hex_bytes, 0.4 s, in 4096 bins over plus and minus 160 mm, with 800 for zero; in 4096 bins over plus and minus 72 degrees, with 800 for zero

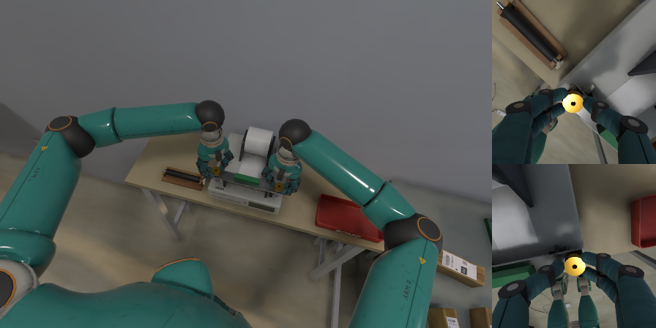R 126 673 366, 0 100 -1, 91 0 -41, 22, tips 0 -21 145, 12 17 147, -12 18 147. L -66 673 420, 1 100 1, 88 -1 47, 20, tips 0 20 146, 12 -16 147, -12 -19 147. Base. Camera 1586, 3 84 55, 100 -4 0

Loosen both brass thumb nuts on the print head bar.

7EF80D7F87F77FD26EF8F80091079B8007737C680073F7C080B7FB8067F47FA274FCF80070B7958008A87B78008B07BA800800800
